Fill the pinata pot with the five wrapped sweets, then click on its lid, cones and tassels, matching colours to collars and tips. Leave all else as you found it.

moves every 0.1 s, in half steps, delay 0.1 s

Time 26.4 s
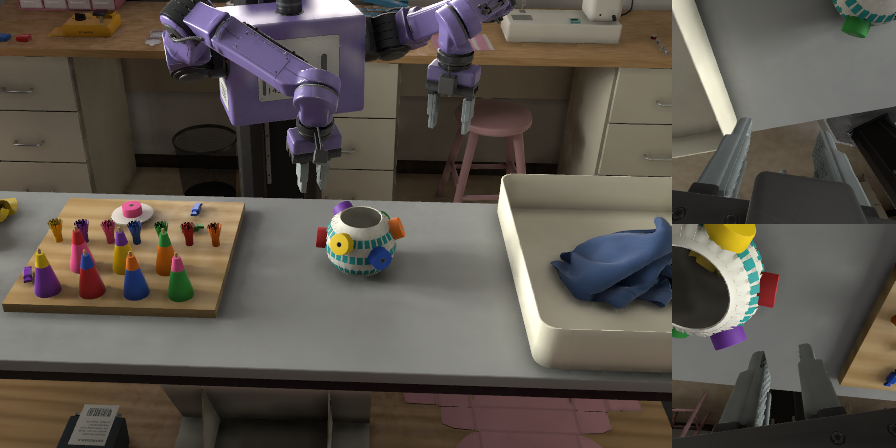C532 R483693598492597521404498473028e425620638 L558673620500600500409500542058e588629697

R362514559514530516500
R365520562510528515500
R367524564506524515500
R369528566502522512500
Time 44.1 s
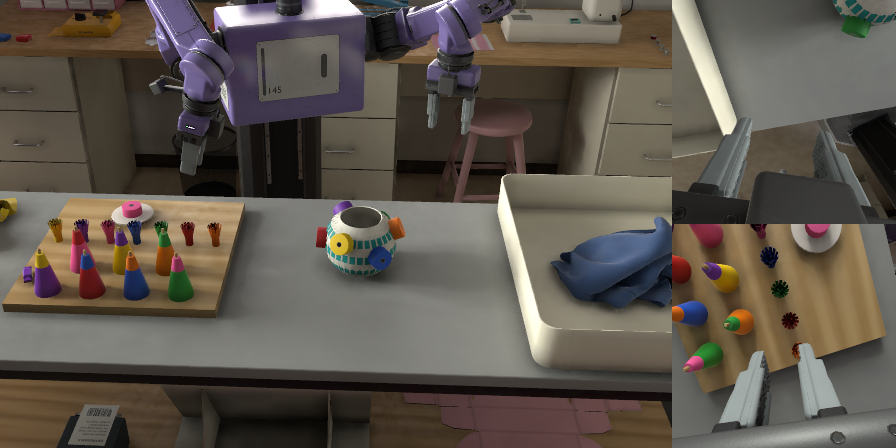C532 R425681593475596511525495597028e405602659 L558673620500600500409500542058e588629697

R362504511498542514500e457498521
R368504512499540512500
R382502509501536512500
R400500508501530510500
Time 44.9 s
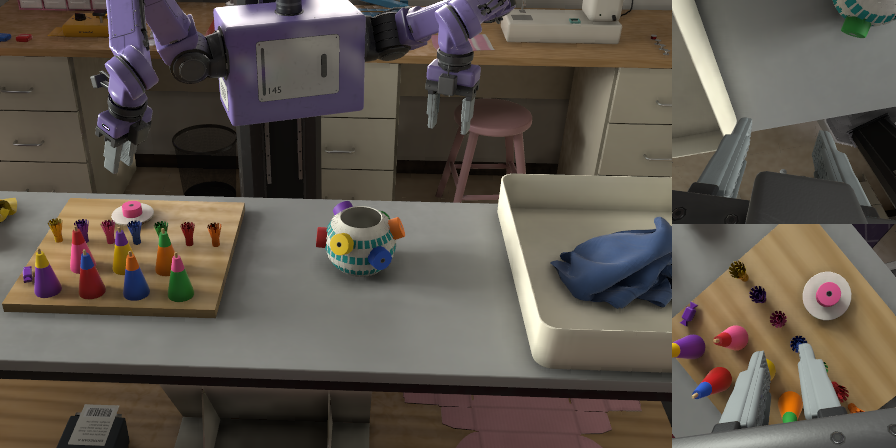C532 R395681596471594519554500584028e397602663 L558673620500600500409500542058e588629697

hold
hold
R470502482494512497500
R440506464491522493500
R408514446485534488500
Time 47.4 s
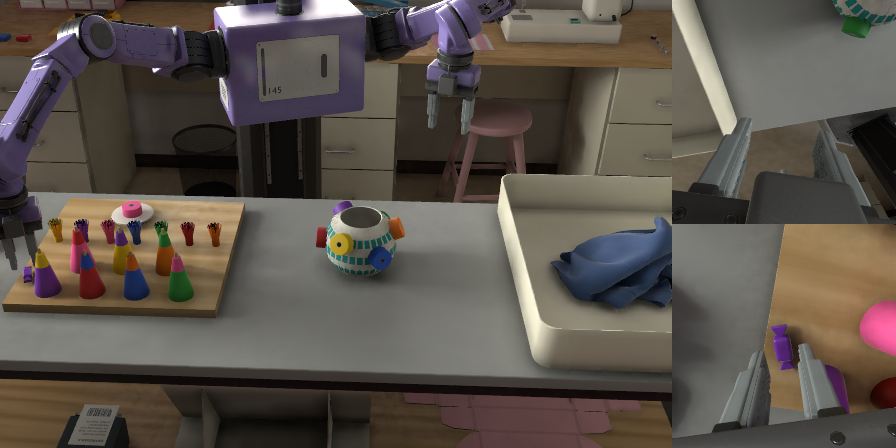C532 R352724568500600501595500533028e376637642 L558673619500600500409500542058e588629697

R500530502
hold
hold
R500500500498500500485
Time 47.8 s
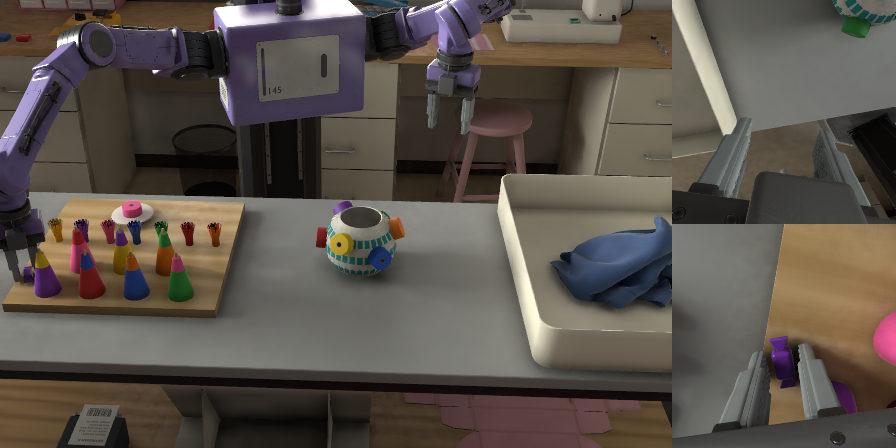C532 R352728569500600500595500533028e376638641 L558673620500600500409500542058e588629697

hold
hold
hold
R500494500500500500496
R502472500
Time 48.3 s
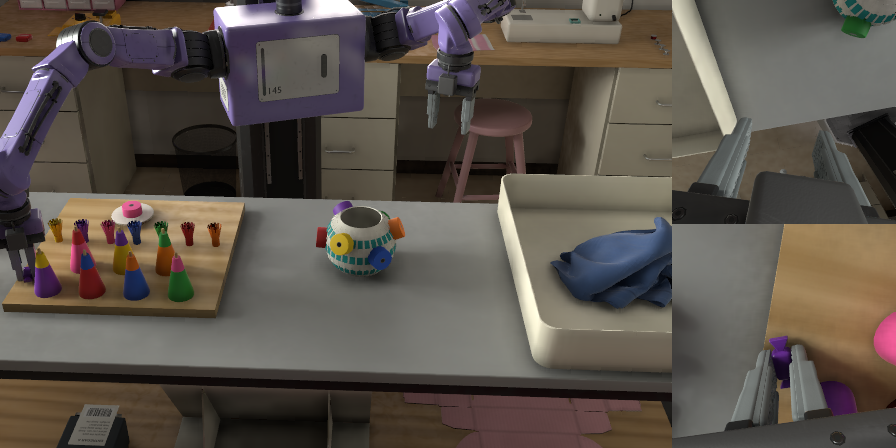C532 R351728568500600499595500533016e375638641 L558673620500600500409500542058e588629697

R502442500502498502500
R510412501502492502500
R520392502503484504500
R546390506505478505500e517442524
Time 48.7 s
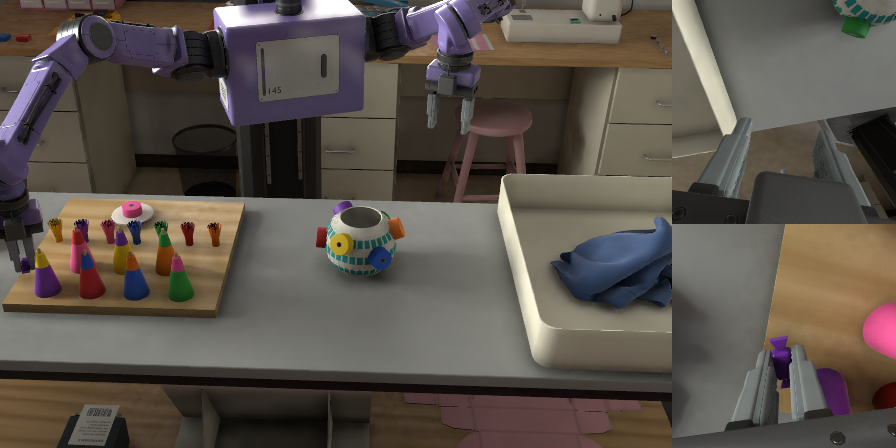C532 R352718568499600500594501535016e376632644 L558673620500600500409500542058e588629697

R571398509507472507500
R601422513507470507500
R619444517507470507500
R633464519505472505500
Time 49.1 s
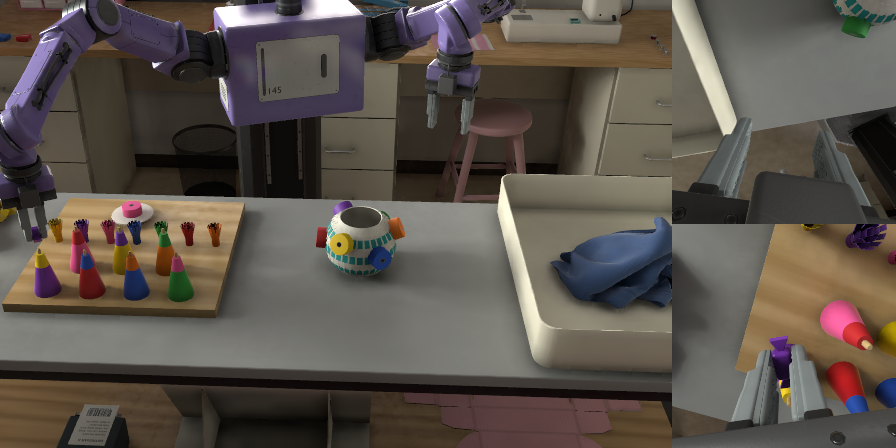C532 R364702570495600502587503549016e382621648 L558673620500600500409500542058e588629697

R637478519506470503500
R639486519506470503500
R639490519508470503500e550472500
R639492519508472503500
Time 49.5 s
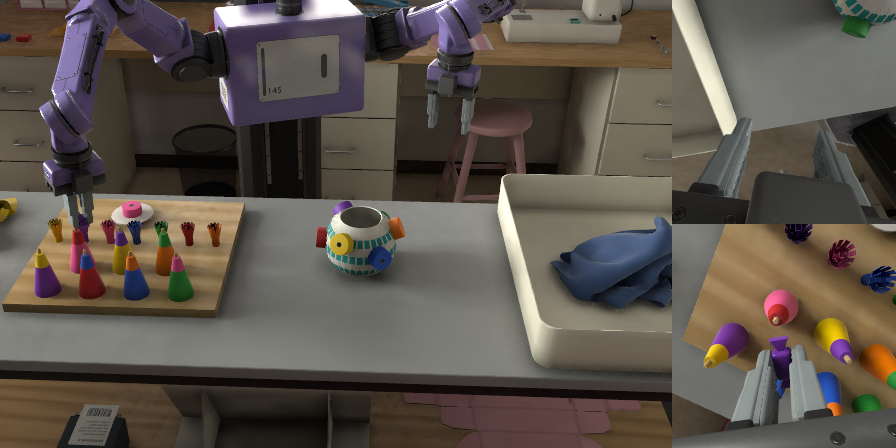C532 R387698573492600504578504563016e391614649 L558673620500600500409500542058e588629697

R641492520506472501500
R641492520504470499500
R641492520504470499500
R639490519504470499500
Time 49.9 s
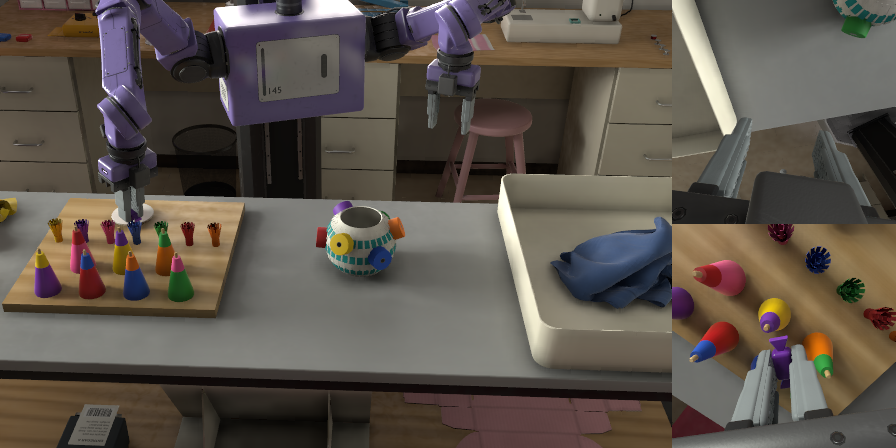C532 R410697576490599506566502575016e400611649 L558673620500600500409500542058e588629697

R639488519504470499500
R639488517504470497500
R641486518502470496500
R639486517503470494500e556504491
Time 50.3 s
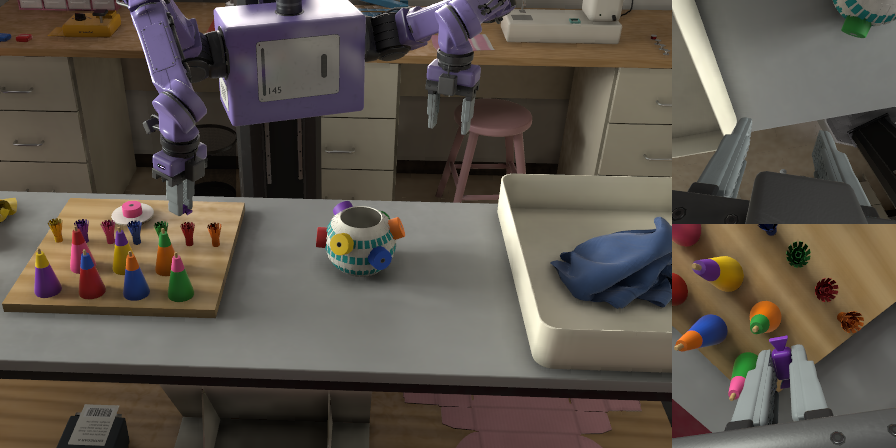C532 R433695579489599507552500585016e411610647 L558673620500600500409500542058e588629697

R641484518501470494500e556508489
R639484517501470494500
R641484518501470494500
R641484516499470494500
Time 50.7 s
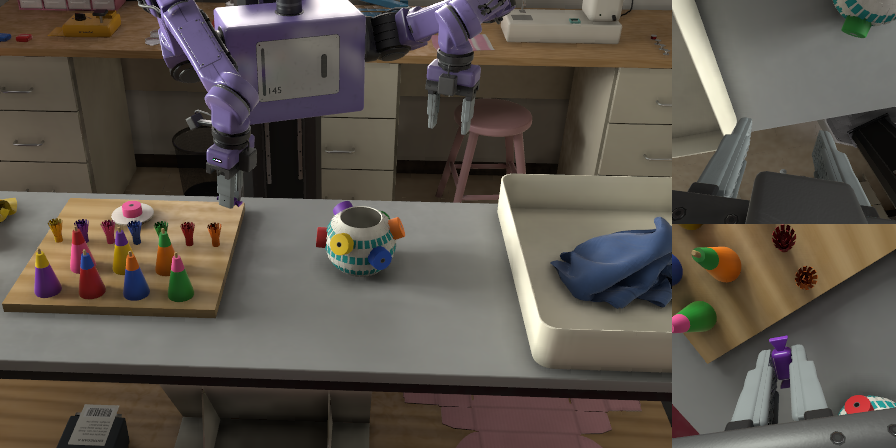C532 R456693582491599506536498593016e421611646 L558673620500600500409500542058e588629697

R641484516499470492500
R641484516499470492500
R639486515499470492500
R641490516497470492500
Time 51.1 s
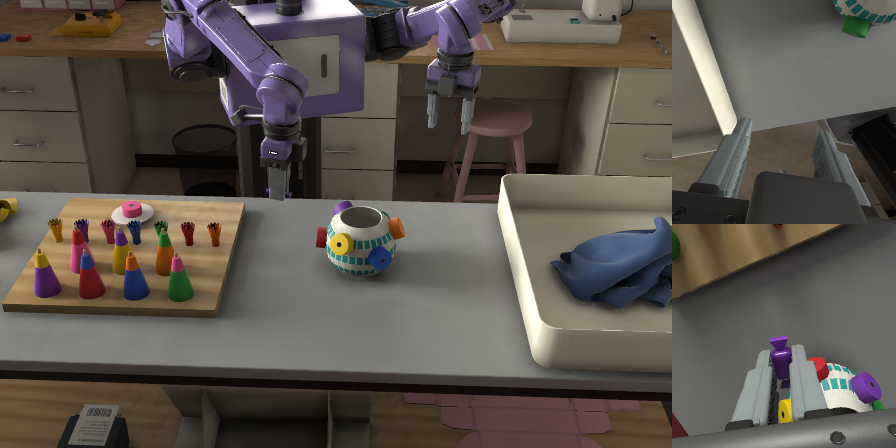C532 R480690584493600504520497598016e433615644 L558673620500600500409500542058e588629697

R641494514497470492500
R635506513495470491500
R626520510495472491500
R596542508495476491500
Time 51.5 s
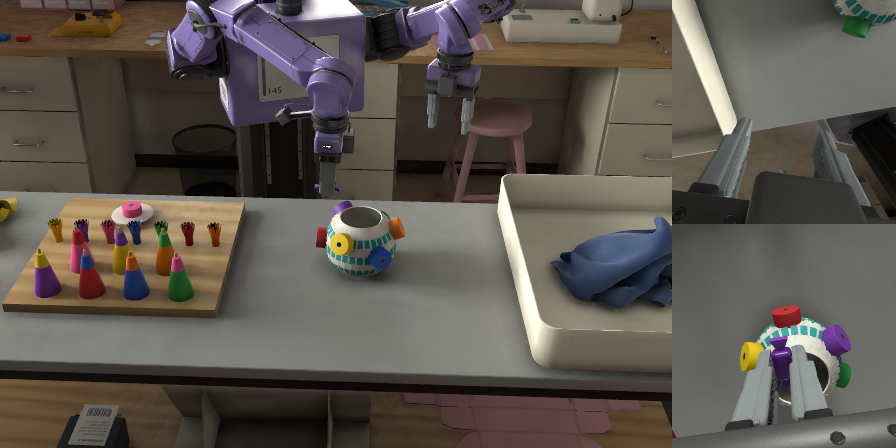C532 R503690587497600502502498600016e446623643 L558673620500600500409500542058e588629697

R566554504497480494500
R536546500
hold
hold
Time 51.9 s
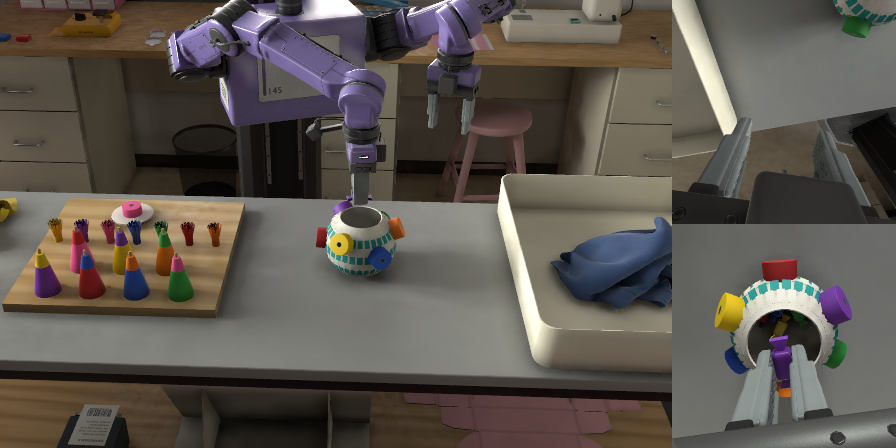C532 R514697587500600500492500600016e452630642 L558673620500600500409500542058e588629697

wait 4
R498500500
hold
hold
hold
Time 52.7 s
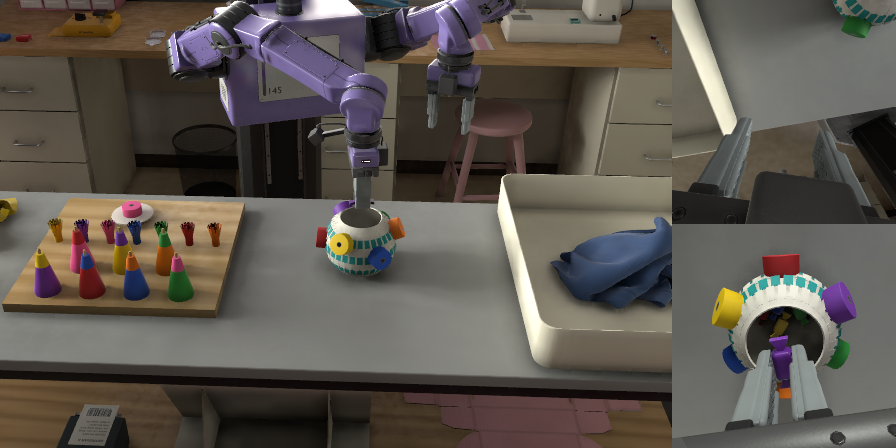C532 R514698587500600500491500600016e452630642 L558673620500600500409500542058e588629697

R498528502
R496560501
R496596501
R498612500
R500604502
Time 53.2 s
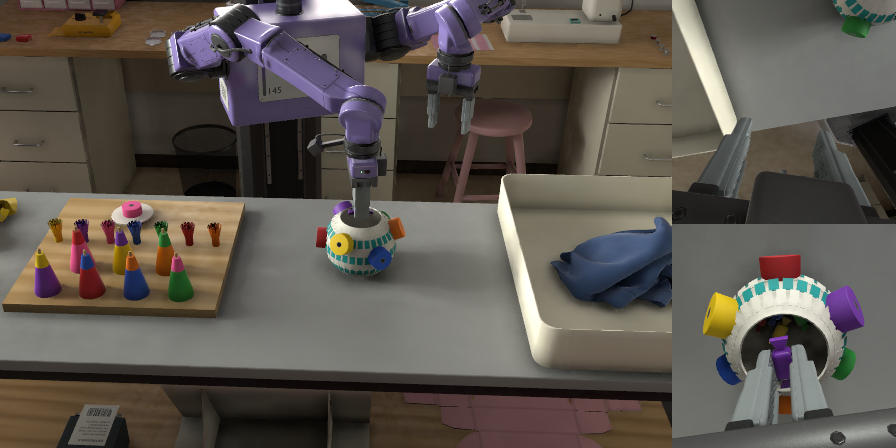C532 R513708587500600500491500600016e452633640 L558673620500600500409500542058e588629697

R500580500500500498512
R500548500
hold
R500508502498500500500
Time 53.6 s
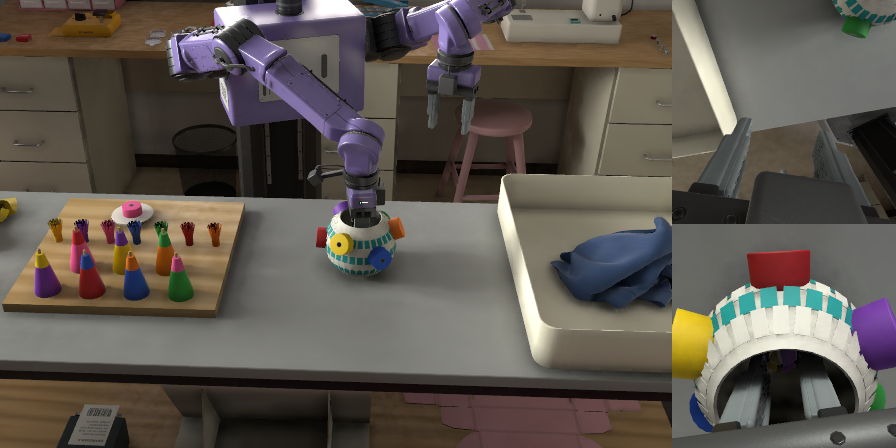C532 R513721587500600500491500600028e453638639 L558673620500600500409500542058e588629697

hold
hold
R500498500
hold
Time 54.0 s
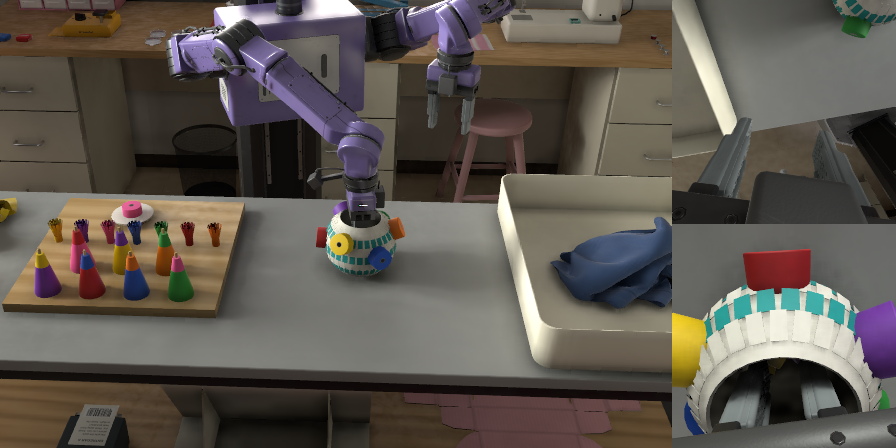C532 R513721588500600500491500600028e453637639 L558673620500600500409500542058e588629697

hold
hold
R500464500
R498426500
R492388501502504500500
